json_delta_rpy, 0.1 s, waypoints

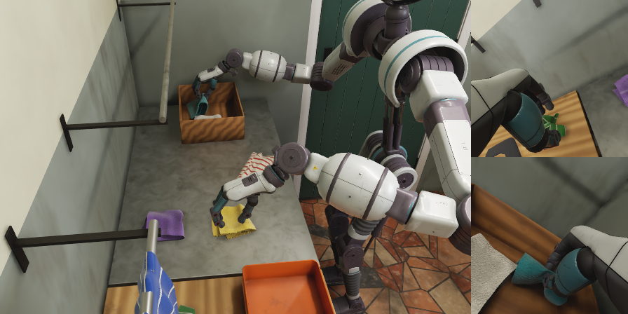R 658 -614 906, 23 0 -97, 97 0 23, 7, tips 23 51 151, 29 77 154, 6 79 154. L 604 445 1088, 24 5 -97, -95 -17 -25, 42, tips 21 -27 153, 30 -89 155, 6 -90 154. Base. Camera 663 1251 1913, -7 -79 -60, -100 10 -1

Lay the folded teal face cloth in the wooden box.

{"right": {"position": {"x": -17.3, "y": -0.5, "z": -12.2}, "rotation": {"roll": 0.0, "pitch": -0.2, "yaw": 0.0}, "grip": 0.00, "thumb": {"thumb_x": 0.5, "thumb_y": 15.6, "thumb_z": -6.1}, "index": {"index_x": 0.5, "index_y": -13.3, "index_z": -4.0}, "middle": {"middle_x": 0.4, "middle_y": -5.6, "middle_z": -2.2}}, "left": {"position": {"x": 0.0, "y": 0.0, "z": -0.2}, "thumb": {"thumb_x": 0.2, "thumb_y": 0.8, "thumb_z": 0.1}, "index": {"index_x": 0.0, "index_y": 0.1, "index_z": 0.0}, "middle": {"middle_x": 0.0, "middle_y": 0.6, "middle_z": 0.0}}, "base": {"forward": 0.0, "left": -0.1, "turn_left": 0.0}}
